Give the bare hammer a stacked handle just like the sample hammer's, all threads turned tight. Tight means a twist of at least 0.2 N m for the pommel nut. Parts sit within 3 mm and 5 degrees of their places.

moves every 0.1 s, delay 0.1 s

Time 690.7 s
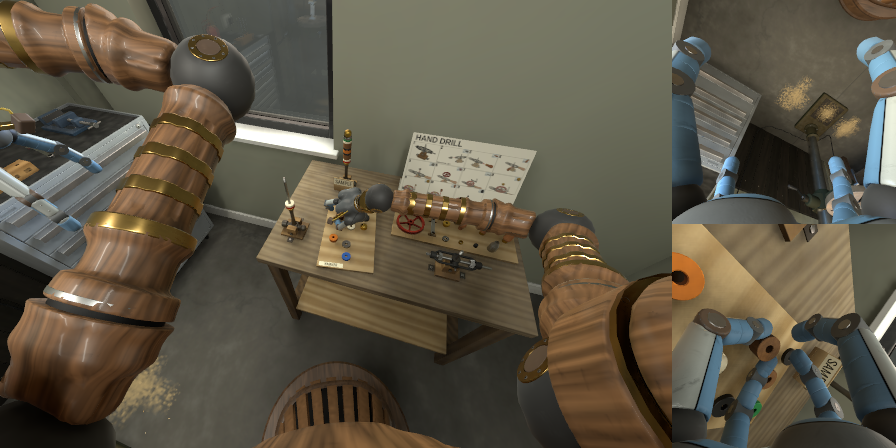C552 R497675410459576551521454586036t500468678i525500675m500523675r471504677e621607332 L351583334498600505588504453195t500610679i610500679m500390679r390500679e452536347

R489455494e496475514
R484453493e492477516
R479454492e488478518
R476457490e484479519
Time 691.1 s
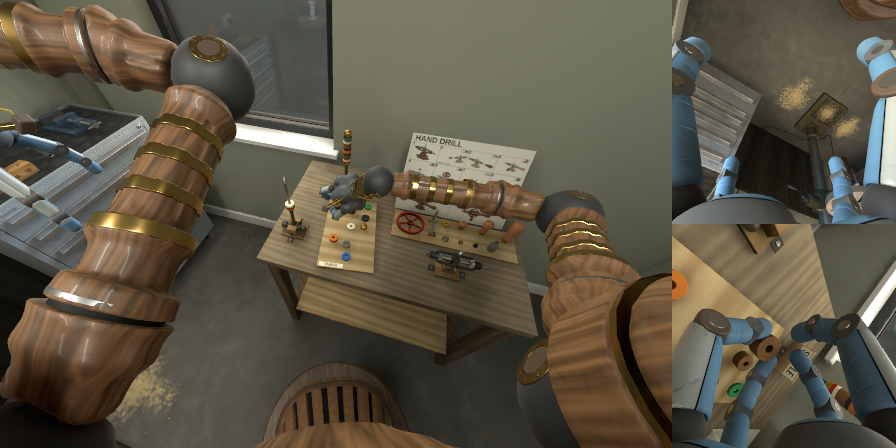C552 R493656408459576551521454586035t500468678i525500675m500523675r471503677e620597338 L351583334498600505588504453195t500610679i610500679m500390679r390500679e452536347

R473458489e482480519
R472459489t500505498r505493498e478479520
R471460490e476478520
R470460492e474476520
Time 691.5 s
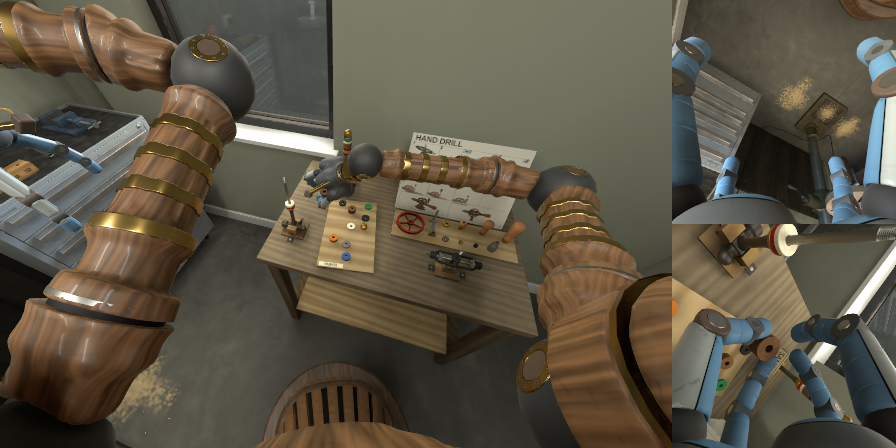C552 R482638404459576551521454586035t500468678i525500675m500523675r470503677e612587346 L351583334498600505588504453195t500610679i610500679m500390679r390500679e452536347

R469460493e473477519
R469460494e470478518
R468462495e467477517
R467466494e468481515
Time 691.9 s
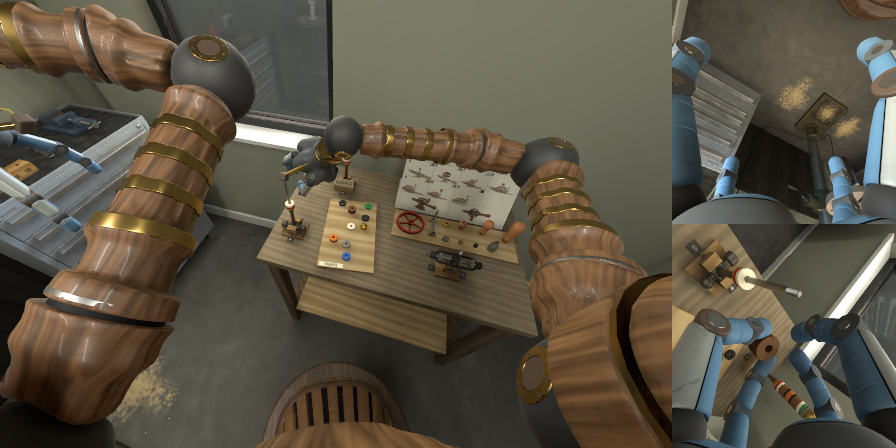C552 R469621401459576551521454586035t500468678i525500675m500523675r470502678e600576354 L351583334498600505588504453195t500610679i610500679m500390679r390500679e452536347

R468475494e468486513
R473486494e473492509
R484494496e485498505
hold
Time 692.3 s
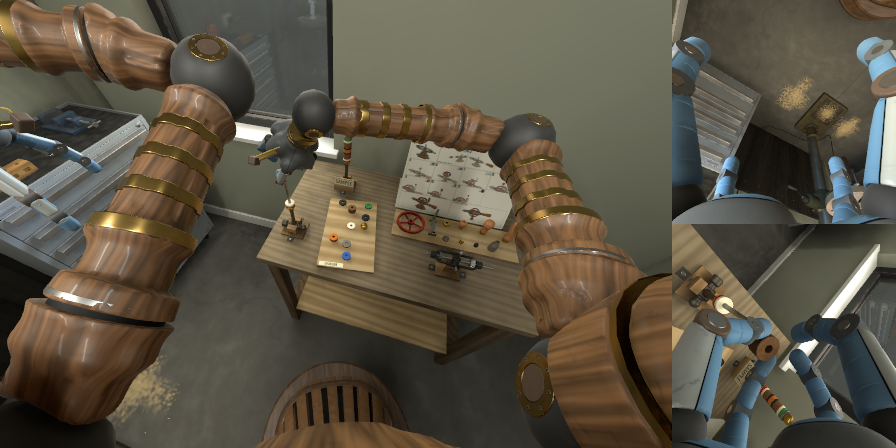C552 R455610399459576551521454586035t500468678i525500675m500523675r470502678e587570360 L351584334498600505588504453195t500610679i610500679m500390679r390500679e452536347

hold
hold
hold
hold
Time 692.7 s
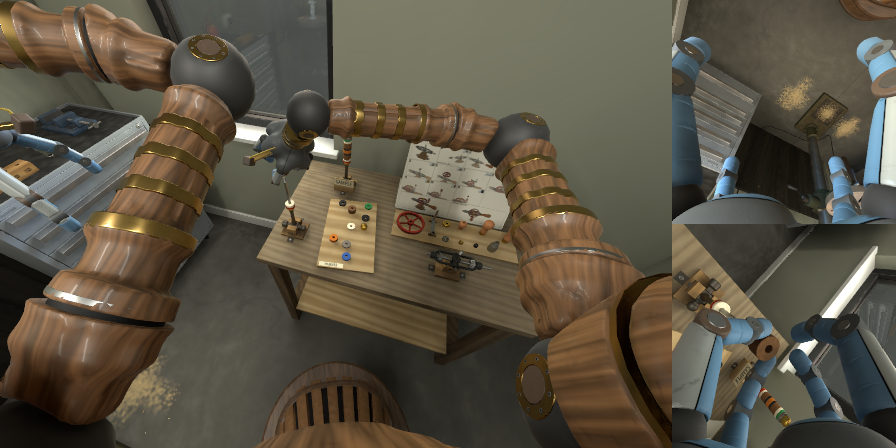C552 R454610399459576551521454586035t500468678i525500675m500523675r470502678e586569360 L351583334498600505588504453195t500610679i610500679m500390679r390500679e452536347

R499503499
R498507500499500501500
R499508500
R500507500499500500500
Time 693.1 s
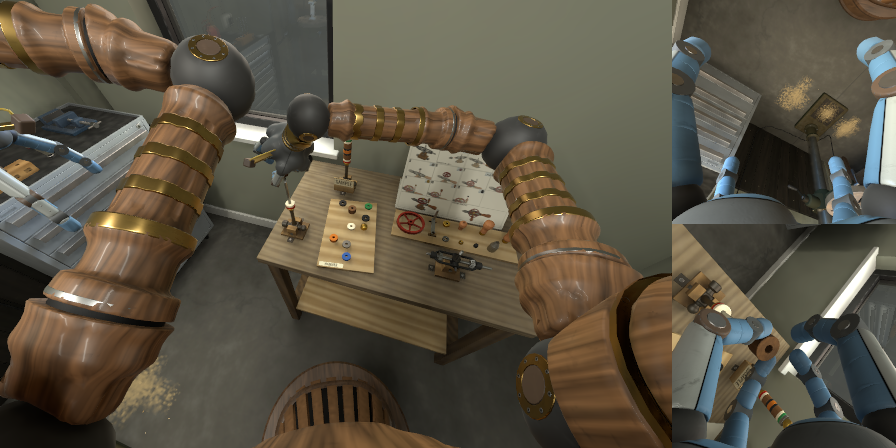C552 R453612399459576550522455587035t500468678i525500675m500523675r470502678e586570360 L351583334498600505588504453195t500610679i610500679m500390679r390500679e452536347

R500506499
R500506499
R501506499
R501506499
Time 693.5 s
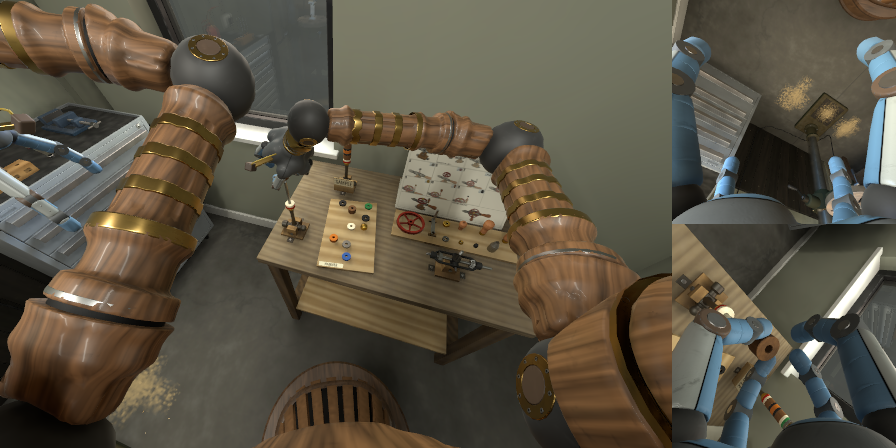C552 R453615399459577549521455587035t500468678i525500675m500523675r470502678e586573360 L351583334498600505588504453195t500610679i610500679m500390679r390500679e452536347

R500509498e502506499
R500513498e502508499
R501520499e500511499
R501527499e501518498
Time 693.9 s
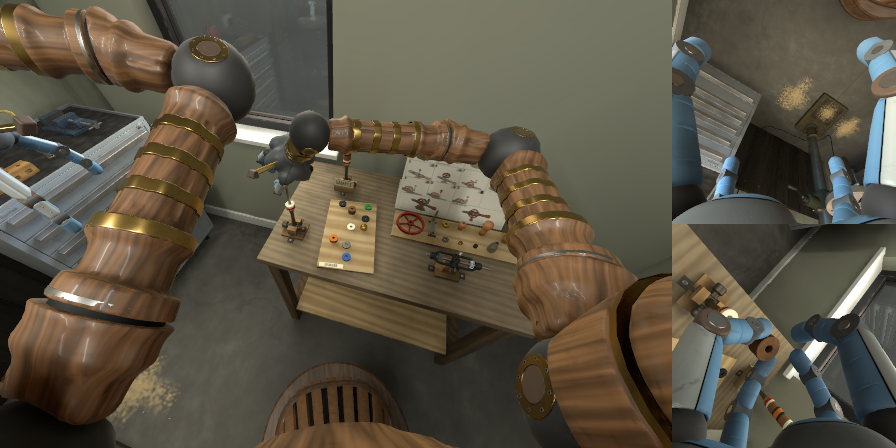C552 R453621399459576550521455587035t500468678i525500675m500523675r470502678e586575360 L351584334498600505588504453195t500610679i610500679m500390679r390500679e452536347

R500533499e501521497
R500535499e501524496
R501533498e500522496
R501529498e501519496
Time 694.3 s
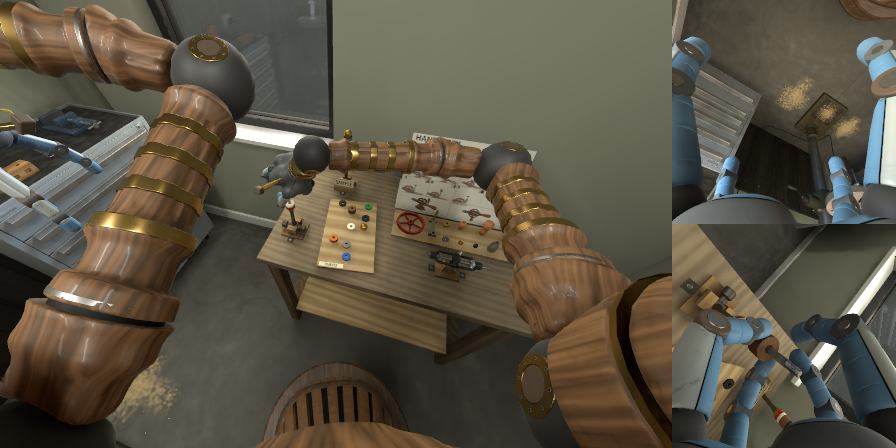C552 R453635399459576550521455587035t500468678i525500675m500523675r469502678e586584359 L351584334498600505588504453195t500610679i610500679m500390679r390500679e452536347

R500520499e501514497
R500512498e499507499
Re499503500
hold
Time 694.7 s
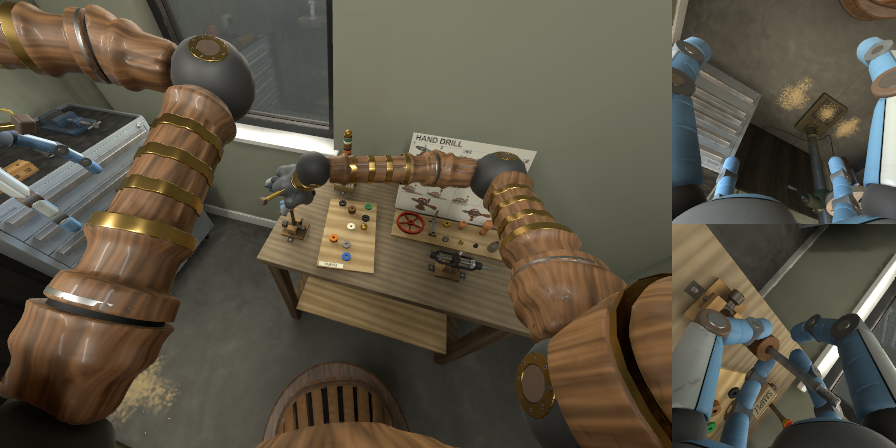C552 R453643399459576550521455587035t500468678i525500675m500523675r469502678e586589358 L351583334498600505588504453195t500610679i610500679m500390679r390500679e452536347

R500499499
hold
Ri501500501m500501500r505496498
Rt500493503i518500507m500512505r494496502
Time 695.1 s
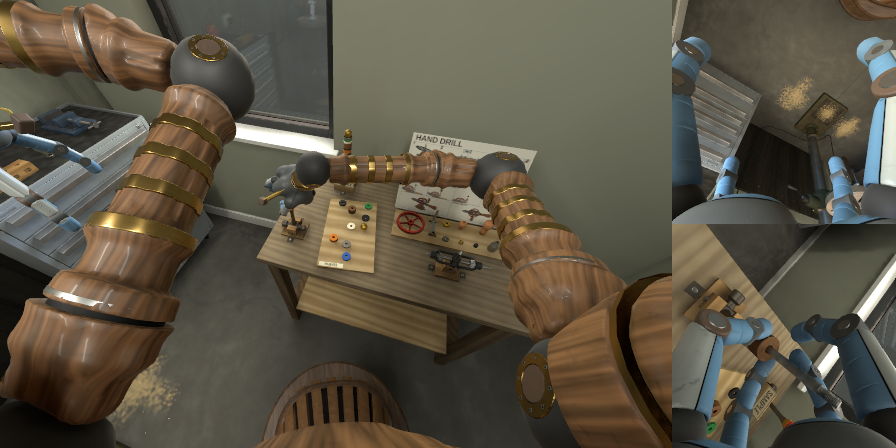C552 R453643399459576550521455587035t500468678i525500675m500523675r469502678e586589358 L351583334498600505588504453195t500610679i610500679m500390679r390500679e452536347

Rt500472509i556500511m500537510r448496508
Rt500446507i597500495m500561509r418497499
Rt500437498i594500479m500563501r403501477
Rt500461496i558500477m500543496
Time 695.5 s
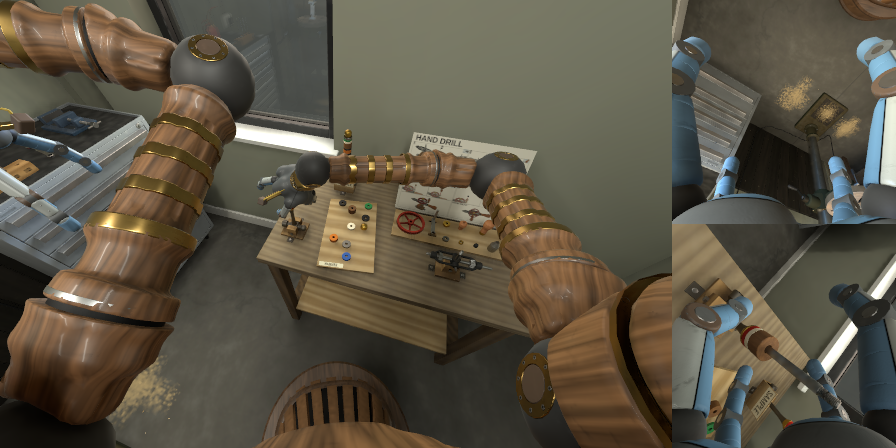C552 R453643399459576550521455587125t500426687i600500683m500570687r406499684e586589358 L351583334498600505588504453195t500610679i610500679m500390679r390500679e452536347

Rt500476494i524500485m500529493
Rt500491497i512500490m500516495r487500490
Rt500493497i509500492
Rr496500497
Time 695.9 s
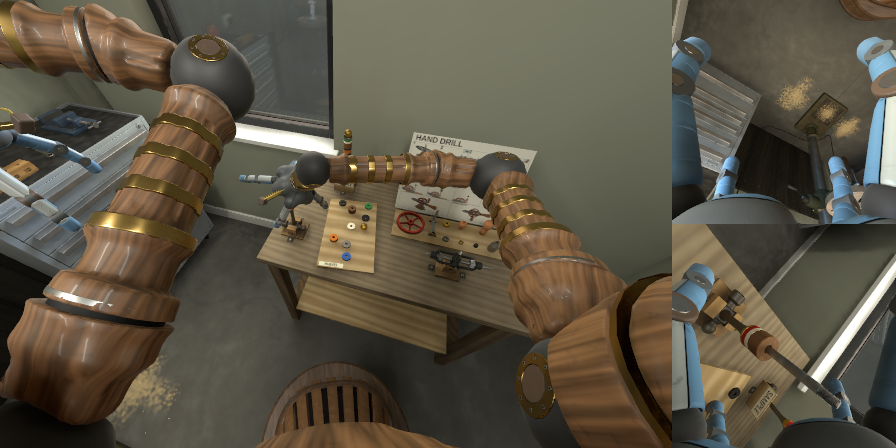C552 R453643399459576550521455587195t500392680i641500661m500608680r356500660e586589358 L351583334498600505588504453195t500610679i610500679m500390679r390500679e452536347

R502499499t500505499m500498499
R510495497498504500500t500514500m500492500
R520491496495508500500m500488500
R529491497494511500500t500508500m500488500e515496496
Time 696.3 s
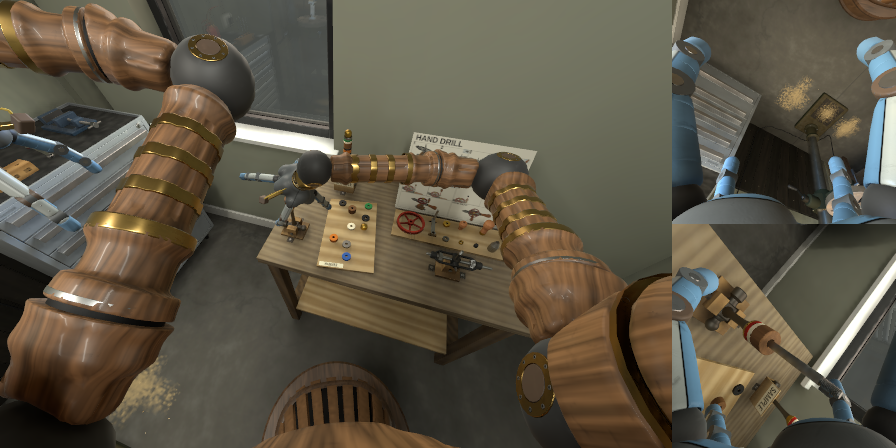C552 R456642399461578549525457587182t500401679i646500657m500603679r354500657e587589357 L351583334498600505588504453195t500610679i610500679m500390679r390500679e452536347

R535494498492514500500t500505500m500489500e518499494
R536498501492515500500t500504500m500489500e516500494
R534501503491516500500t500505500m500489500e515503494
R532504504491516500500t500506500m500489500e512505494
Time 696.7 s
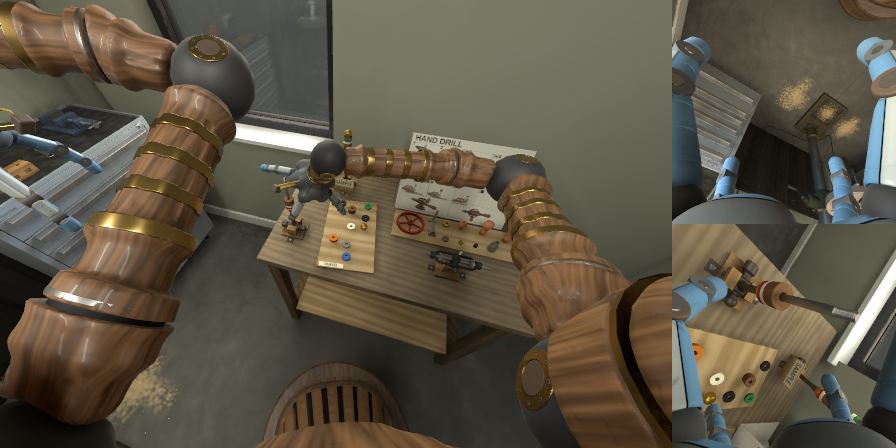C552 R471640399470583547543467584160t500408679i646500657m500588679r354500657e594589355 L351583334498600505588504453195t500610679i610500679m500390679r390500679e452536347

R531505505492515500500t500508500m500489500e509503495
R530505505492515499500t500508500m500489500e510504495
R530505505491515499500t500508500m500489500e509505495
R529506505491515500500t500507500m500488500e508504495
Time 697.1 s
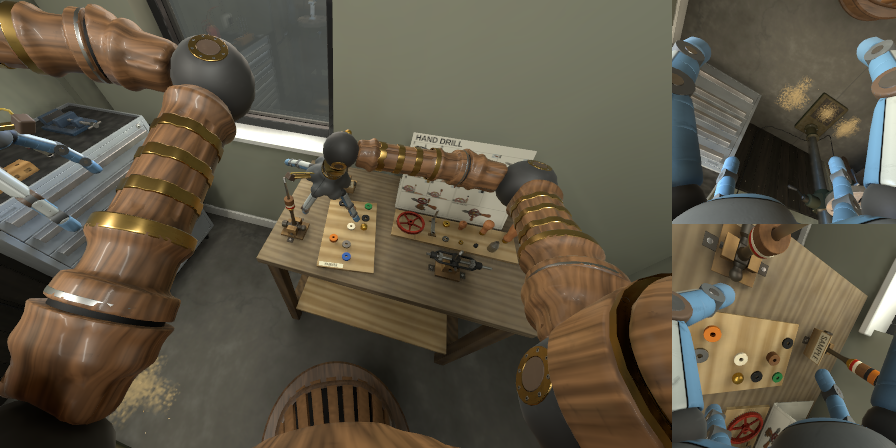C552 R485643401480589542562478575137t500418679i646500657m500574679r354500657e600591352 L351583334498600505588504453195t500610679i610500679m500390679r390500679e452536347

R529507506492516500500t500508500m500488500e506503496
R529507506492516500500t500508500m500488500
R528507505492515499500t500508500m500488500
R528508505492515499500t500511500m500488500
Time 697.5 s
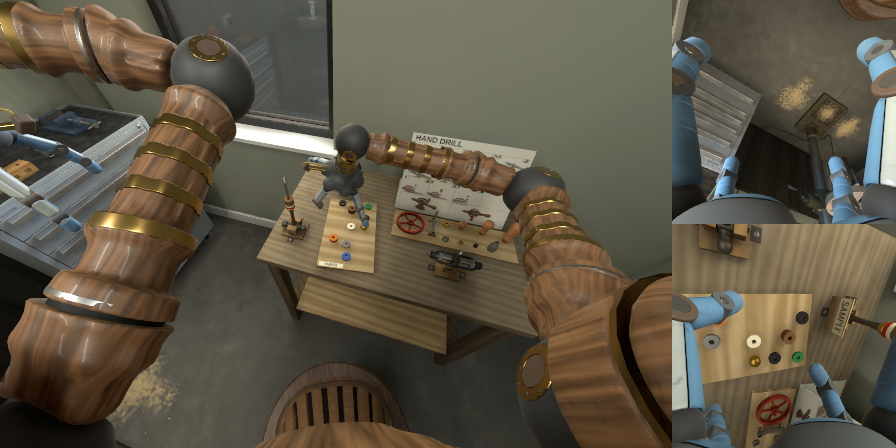C552 R498647404489594534579488561112t500428679i646500657m500560679r354500657e604593349 L351583334498600505588504453195t500610679i610500679m500390679r390500679e452536347

R528509504491515500500t500512499m500487499e505504496
R528509505491515500500t500512499m500487494e507504495
R529510506492515500500t500512500m500488490e506505495
R527515505492515500500t500511500m500489487
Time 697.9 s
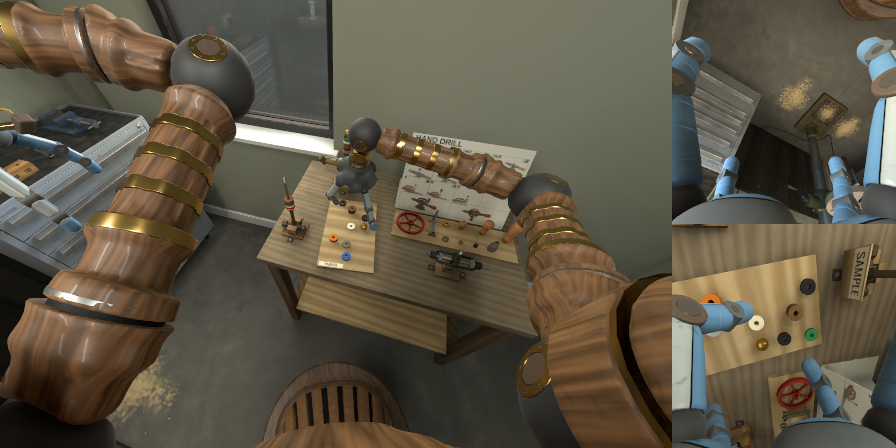C552 R511651406495597522590495542081t500443679i646500657m500543675r354500657e608595347 L351583334498600505588504453195t500610679i610500679m500390679r390500679e452536347

R524519504492515500500t500512498m500489490
R521524504492515499500t500512491m500496494
R518529503492515499500t500511489m500496497e495515497
R513534502492515500500t500511488m500498499e493515498
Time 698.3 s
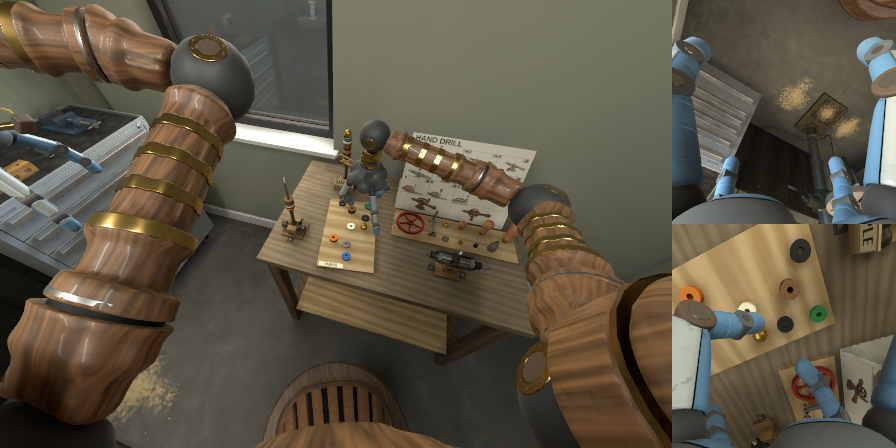C552 R521661408499599510598499521054t500459673i646500657m500533663r354500657e609600344 L351583334498600505588504453195t500610679i610500679m500390679r390500679e452536347

R510536502492514500500t500507497i499500501m500496499r501500500e491517498
R506535501495510500500t500499503i497500503m500494497r504500503e491517498
R503531500498506500500t500497502i501500500m500500501r499500499e493515497
R502518499t500502495i501500499m500502501
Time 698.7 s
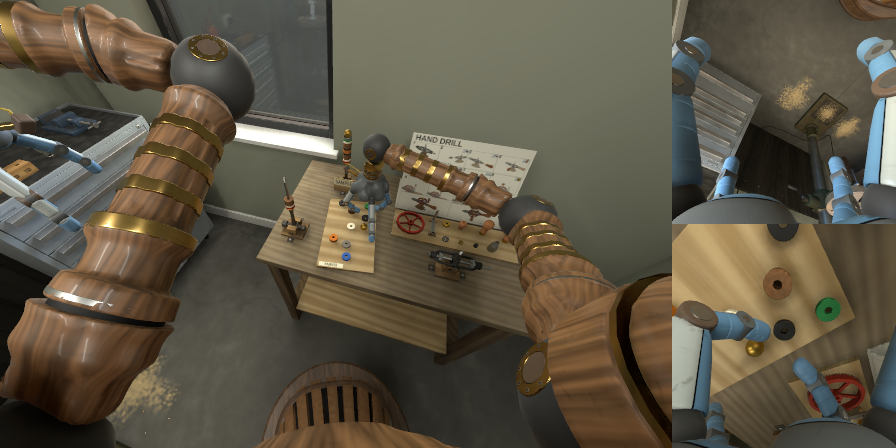C552 R525676408500600500600500503043t500465669i645500659m500528661r356500659e607607342 L351583334498600505588504453195t500610679i610500679m500390679r390500679e452536347

R500505498500500500500t500505494i501500499
Rt500502498i499500501m500498499r501500501
Rt500500499i501500500m500501500r501500500
R500500499i500500501m500499499r501500501
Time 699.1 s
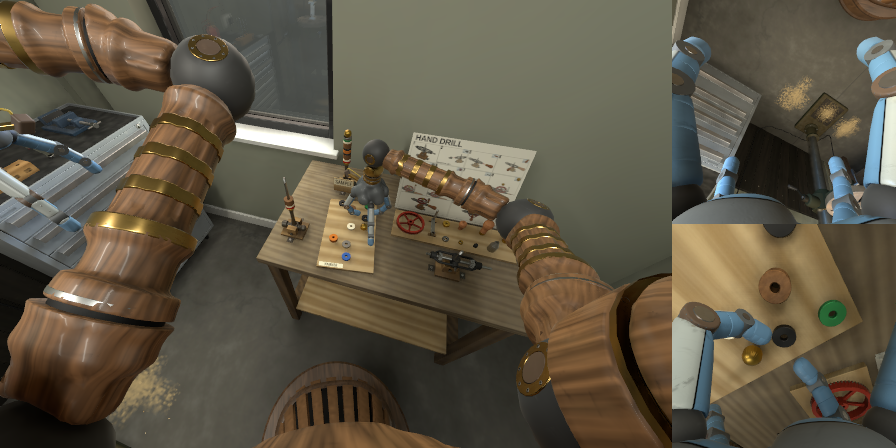C552 R525680408500600500600500502042t500468664i646500658m500529662r354500658e606610342 L351583334498600505588504453195t500610679i610500679m500390679r390500679e452536347

R500506499i499500500m500499500r499500499
R500512499t500503500i499500500m500496501
R500513499i501500499m500496501
R500510499t500505500m500495500
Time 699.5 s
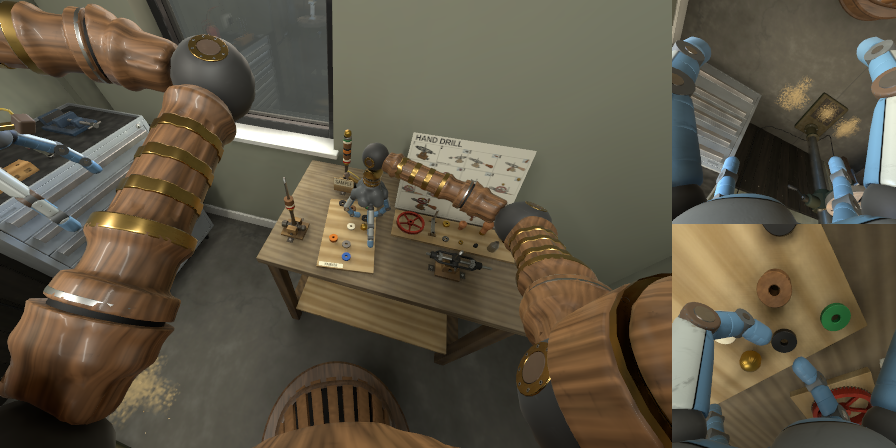C552 R526683408500600500600500502038t500469663i645500658m500527663r354500657e606611341 L351583334498600505588504453195t500610679i610500679m500390679r390500679e452536347

R499507499t500505500m500495500
R499504499t500505500m500495500
Rt500505500m500495500
Rt500505500m500495500
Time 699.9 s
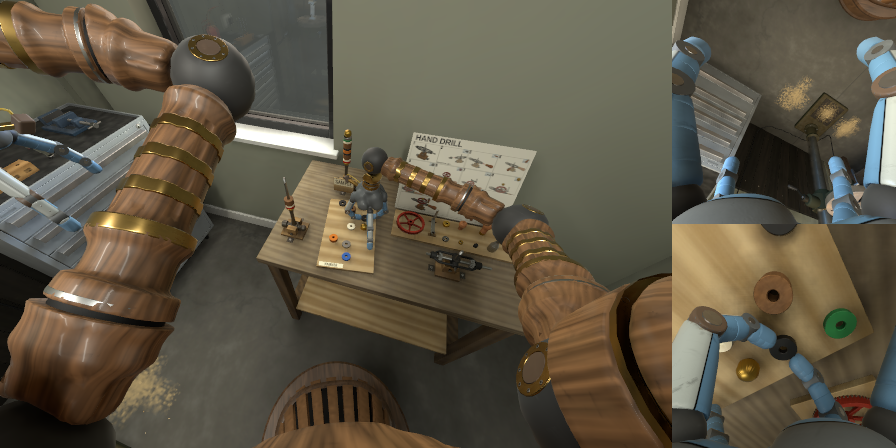C552 R525687408500600500600500502027t500475663i646500657m500522663r354500657e605613340 L351583334498600505588504453195t500610679i610500679m500390679r390500679e452536347

Rt500501499i499500501m500497498r501500501
R500499499t500502497i495500505m500495495r506500505
R499493499i493500506r507500506
R496484499t500505498i492500506m500494497r508500506e497492506
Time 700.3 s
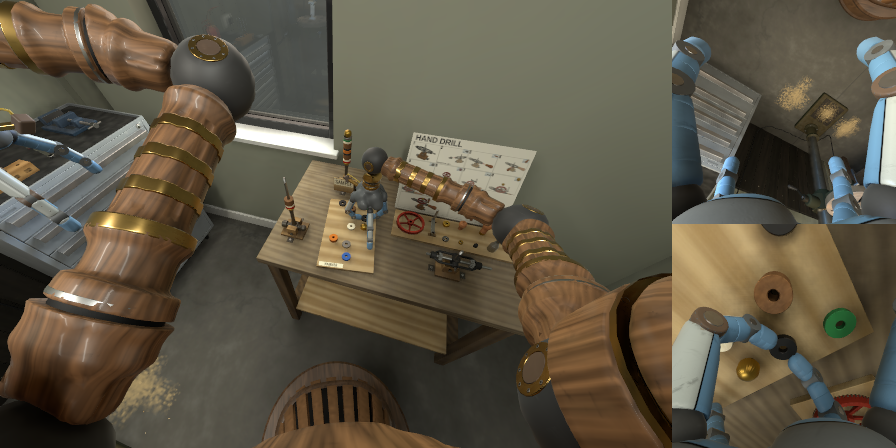C552 R525686408500600500600500502024t500476663i644500660m500520662r357500660e605613340 L351583334498600505588504453195t500610679i610500679m500390679r390500679e452536347

R488472497500499500500t500505498i495500504r508500506e494485511
R480462496500498500500t500506497i492500506m500493497r508500506e489482515
R473457496500495499500i492500505m500491495r508500505e484480518
R469457495500491500500t500506496i492500505r508500505e480479519
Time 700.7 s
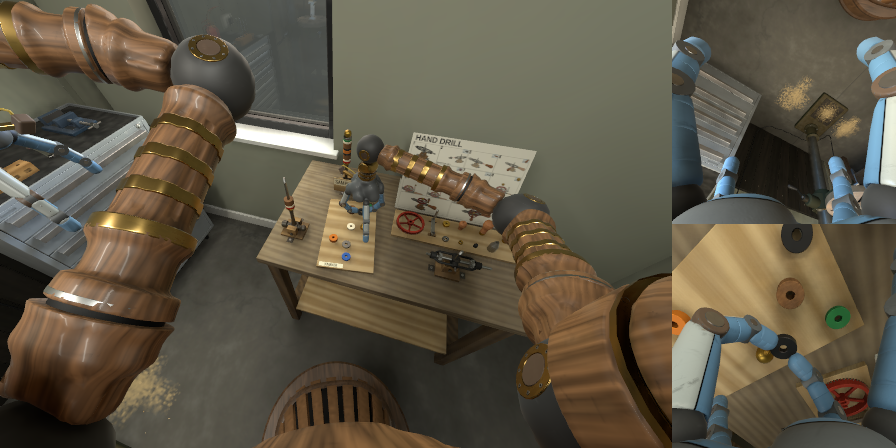C552 R519673407500600500600500504024t500477663i634500667m500521663r367500667e604608344 L351583334498600505588504453195t500610679i610500679m500390679r390500679e452536347

R467458495500489500500i492500505m500490493r508500505e478478519
R467459495500490500500i492500505r508500505e476477519
R465460494i491500505r509500505e473479518
R465460494500498500500e471479517
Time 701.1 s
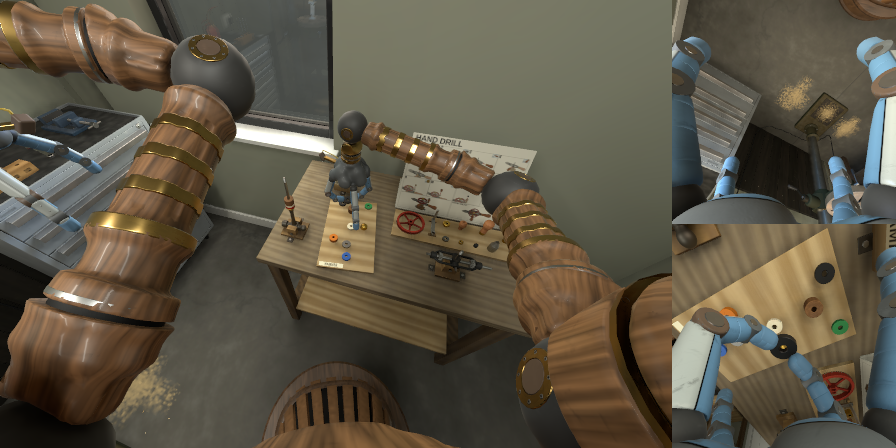C552 R505655406500600500598500518024t500477663i624500673m500521663r377500673e596598352 L351583334498600505588504453195t500610679i610500679m500390679r390500679e452536347

R465460494i496500502r505500502e470479516
R465461493i496500501r504500501e468479515
R464462493e470471514
R463462492e469462514
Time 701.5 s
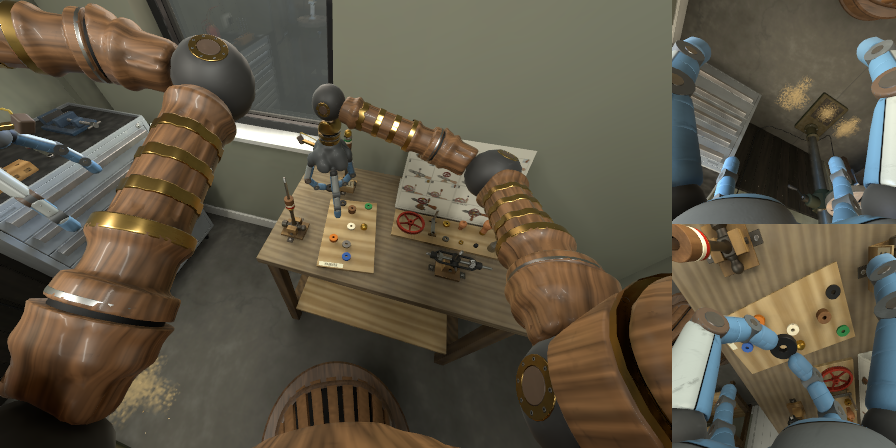C552 R489638403500600500598500519024t500477663i617500676m500521663r384500676e583588358 L351583334498600505588504453195t500610679i610500679m500390679r390500679e452536347

R462464491e468468511
R461466491e466468509
R459469491e465464507
R458473490e461473505
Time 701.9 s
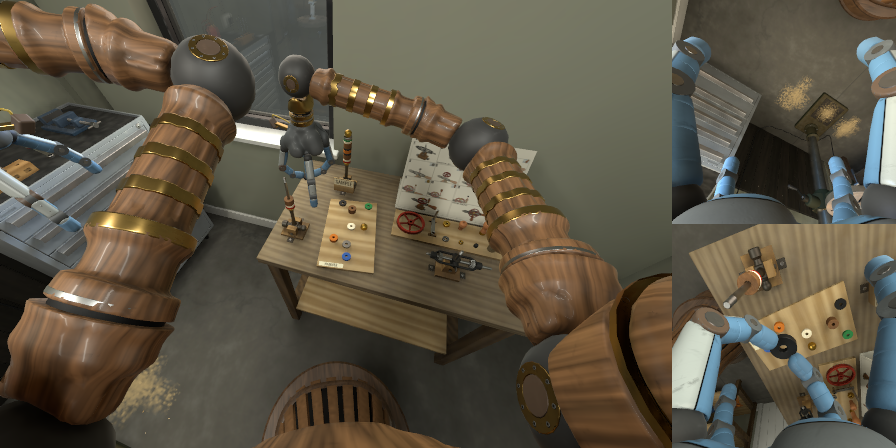C552 R472623400501600500598499519024t500477663i616500676m500521663r385500677e570573363 L351583334498600505588504453195t500610679i610500679m500390679r390500679e452536347

R460483491e462486503
R467494493
R482498496
R496499498
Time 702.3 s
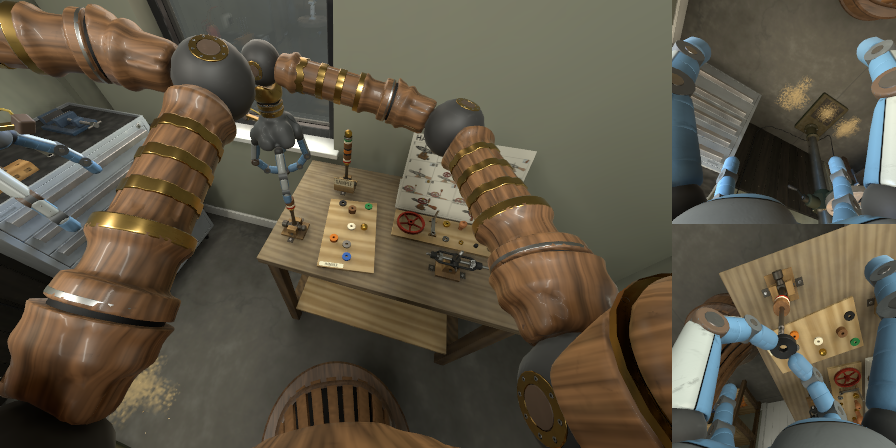C552 R456617397501600500598499519024t500477663i616500676m500521663r385500676e555564365 L351584334498600505588504453195t500610679i610500679m500390679r390500679e453536347

hold
hold
hold
hold
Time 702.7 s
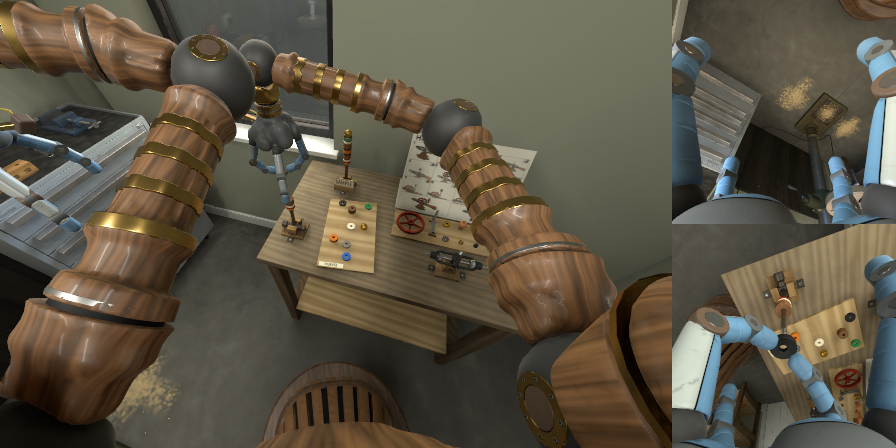C552 R456617397500600500598500519024t500477663i616500676m500521663r385500676e553565365 L351583334498600505588504453195t500610679i610500679m500390679r390500679e452536347

R501503498
R502506498
R502507499
R502506499
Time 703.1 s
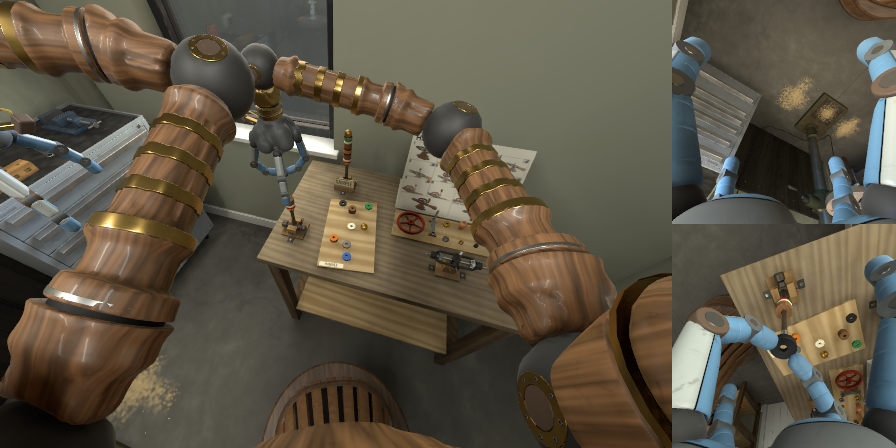C552 R456619396500600500598500519024t500477663i616500676m500521663r385500676e554566365 L351584334498600505588504453195t500610679i610500679m500390679r390500679e452536347

R501506499499500500500
R501506499
R501507499
R501507499
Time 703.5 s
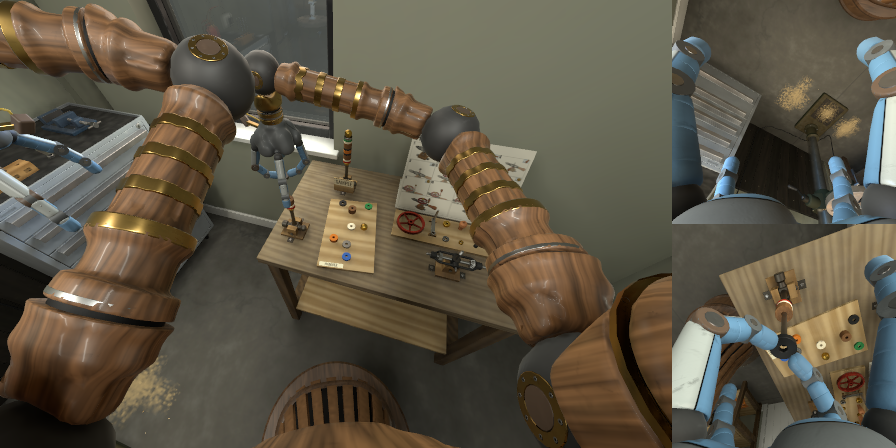C552 R456622397500600499598500519024t500477663i616500676m500521663r385500676e554568365 L351583334498600505588504453195t500610679i610500679m500390679r390500679e452536347

R501510498
R501514498e500506500
R501523499
R501530499
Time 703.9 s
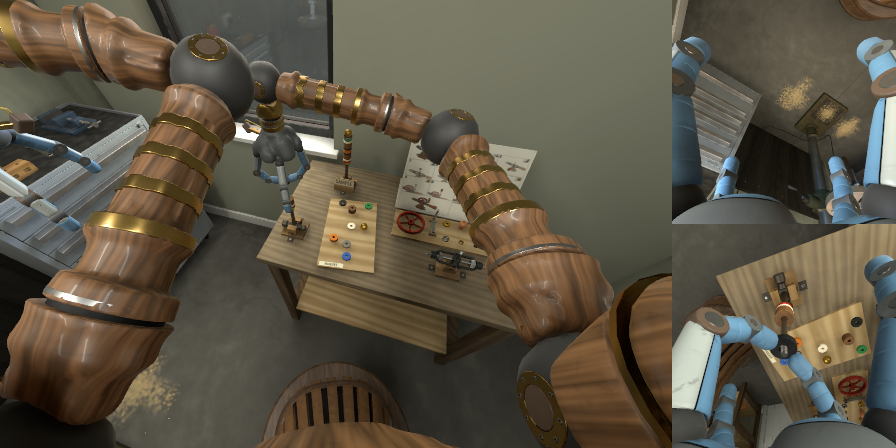C552 R456627397500600500598500519024t500477663i616500676m500521663r385500676e554569365 L351583334498600505588504453195t500610679i610500679m500390679r390500679e452535347

R501533499
R501531499e500517498
R501523499e501511498
R501513499
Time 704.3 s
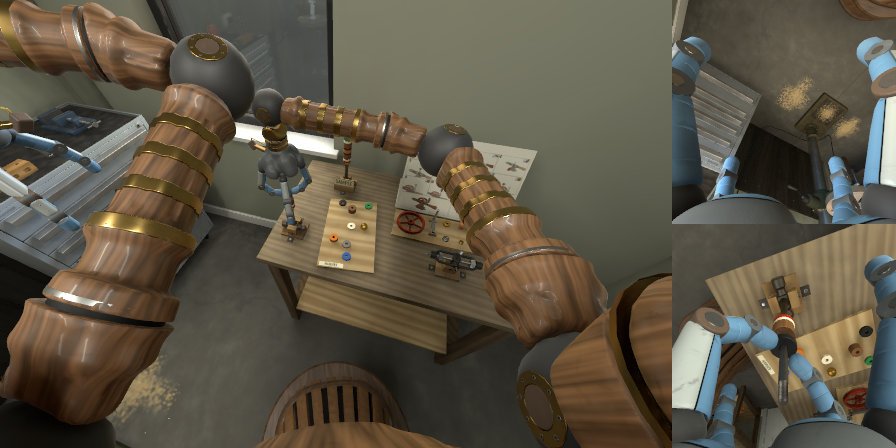C552 R456642396500600499598500519024t500477663i616500676m500521663r385500676e555577364 L351583334498600505588504453195t500610679i610500679m500390679r390500679e452536347

R501506499
hold
hold
hold
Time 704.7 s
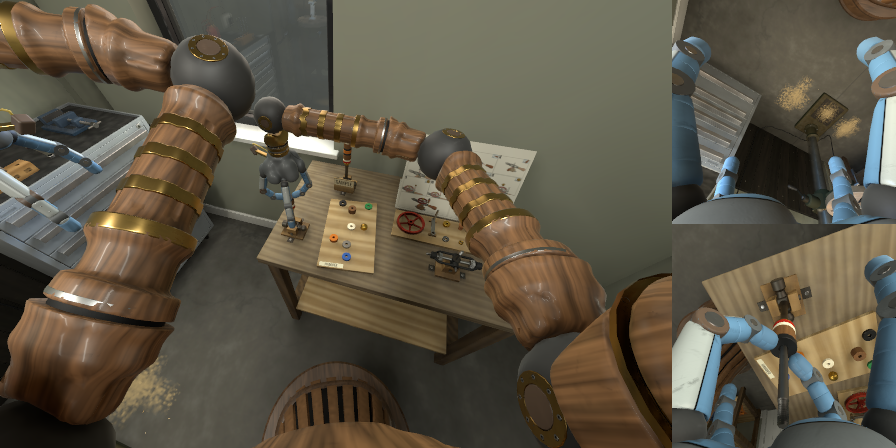C552 R456644396500600499598500519024t500477663i616500676m500521663r385500676e555579364 L351584334498600505588504453195t500610679i610500679m500390679r390500679e452536347

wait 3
R502498499
hold
R501499499
hold
Ri499500501m500490495r500500501
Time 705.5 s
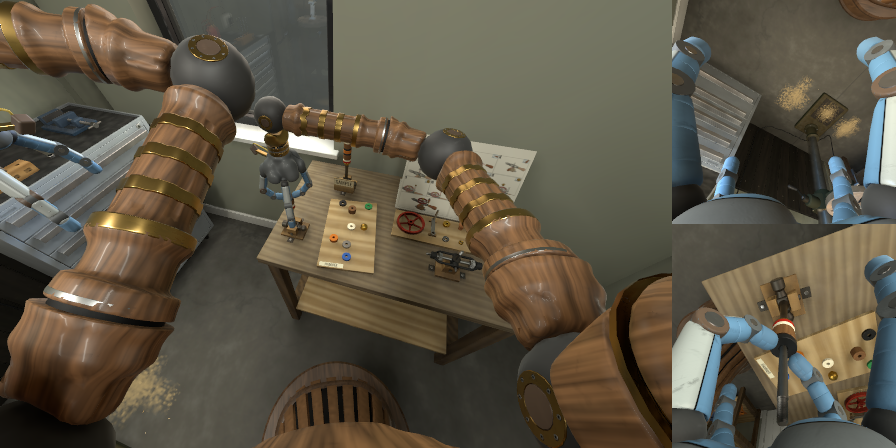C552 R456644397500600499598500519024t500477663i616500676m500521663r385500676e555579364 L351584334498600505588504453195t500610679i610500679m500390679r390500679e452536347

Rt500496505i498500501m500501504r501500501
Rt500469517i497500501m500530517r503500501
Rt500434519i495500502m500559521r505500502
Rt500429509m500572511r504500501
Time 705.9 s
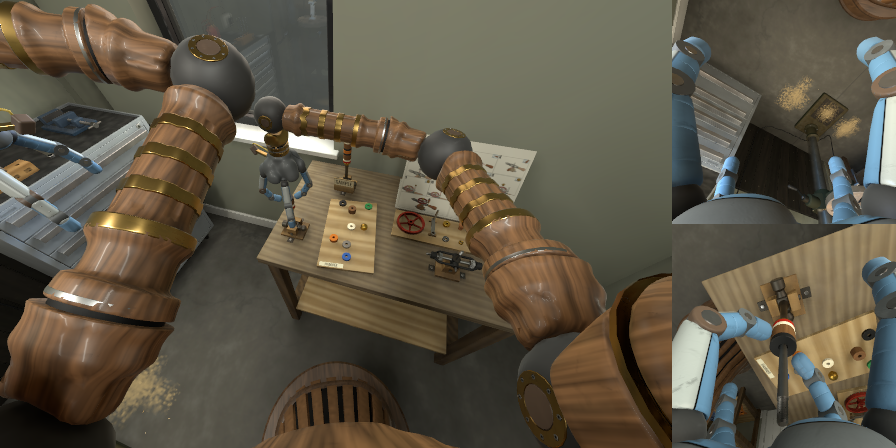C552 R456644397500600499598500519060t500457677i614500677m500537676r387500678e555579364 L351584334498600505588504453195t500610679i610500679m500390679r390500679e452536347

Rt500451498i497500501m500552501r503500501
Rt500475496m500536494
Rt500490497
Rt500496499
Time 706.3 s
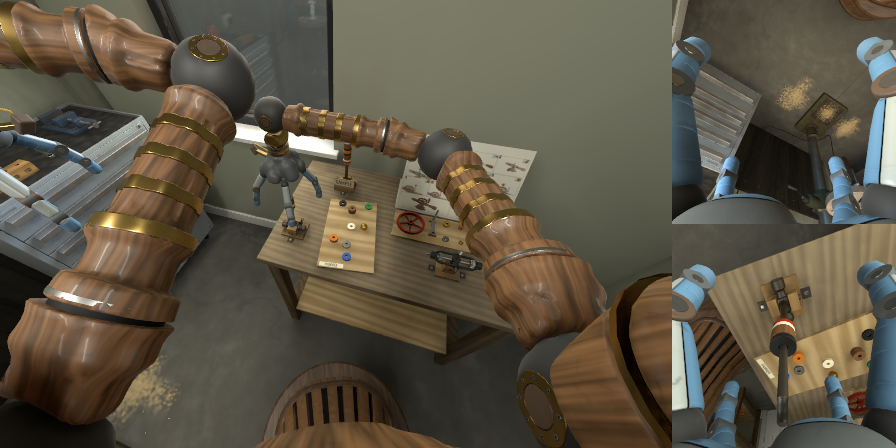C552 R456644397500600499598500519192t500392680i610500679m500604681r390500679e555579364 L351584334498600505588504453195t500610679i610500679m500390679r390500679e452536347

R502499498501499500500t500506499i497500500m500500498r503500500
R508498496503496501500t500513500i491500500m500492499r509500500
R515496494505492501500t500512500i488500500m500489500r512500500
R521497492506488501500t500508500i488500500m500488500r511500500
